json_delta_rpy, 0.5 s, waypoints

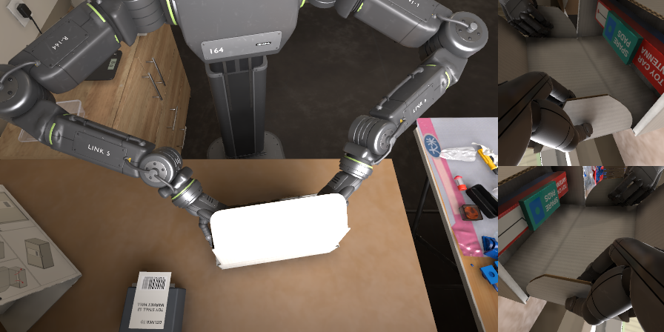R 552 -126 988, 72 -11 -68, 15 99 0, 0, tips 12 26 103, 16 36 103, 3 38 105, -10 40 103, -23 40 92. L 558 131 989, 73 8 -68, -12 99 -1, 0, tips 12 -36 102, 17 -47 104, 4 -47 104, -11 -46 102, -23 -47 92. Base. Camera 676 -62 1560, -45 5 -89, 17 98 -3

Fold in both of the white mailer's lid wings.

{"right": {"position": {"x": -20.0, "y": -1.1, "z": -9.8}, "rotation": {"roll": 0.6, "pitch": -14.2, "yaw": -2.7}, "thumb": {"thumb_x": 4.0, "thumb_y": 19.0, "thumb_z": -7.0}, "index": {"index_x": 0.2, "index_y": -6.9, "index_z": -2.8}, "middle": {"middle_x": 1.0, "middle_y": -6.0, "middle_z": -4.0}, "ring": {"ring_x": 0.0, "ring_y": -1.9, "ring_z": -0.9}, "little": {"little_x": 0.1, "little_y": -0.4, "little_z": -0.1}}, "left": {"position": {"x": -18.8, "y": -2.4, "z": -9.9}, "rotation": {"roll": -0.8, "pitch": -13.9, "yaw": 2.3}, "thumb": {"thumb_x": 3.9, "thumb_y": -13.8, "thumb_z": -5.9}, "index": {"index_x": -0.2, "index_y": 8.5, "index_z": -3.3}, "middle": {"middle_x": -0.8, "middle_y": 1.7, "middle_z": -0.8}, "ring": {"ring_x": 0.3, "ring_y": 2.2, "ring_z": -0.9}, "little": {"little_x": 0.0, "little_y": 0.1, "little_z": 0.0}}, "base": {"forward": 0.4, "left": -0.5, "turn_left": 0.0}}
